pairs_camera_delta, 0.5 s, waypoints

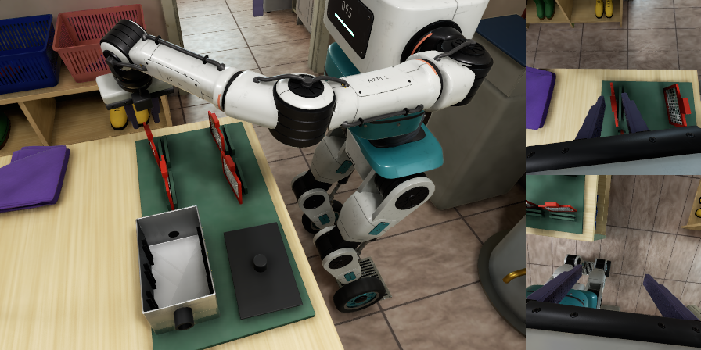R -29 -439 915, -1 66 75, -25 -73 64, 128. L -265 -126 827, -18 31 93, 90 -32 29, 35. Base. Camera 669, 1 -66 -75

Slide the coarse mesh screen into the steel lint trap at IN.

R: position x=+0 y=+0 z=+0 | L: position x=-1 y=+18 z=+17 rotation rx=-0.1 ry=-0.3 rz=+0.0 | base forward=+0 left=+0 turn_left=+0.0
